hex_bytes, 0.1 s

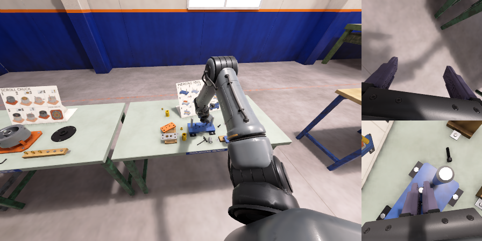R 206 655 691, 31 87 39, 78 0 -62, 11. L -356 761 -76, -15 94 30, 61 -16 78, 94. Base. Head -73 43. Camera 1605, 0 68 73, 100 0 0

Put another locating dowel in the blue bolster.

7F880080D800800800FFF800800800800800800000800800800800800
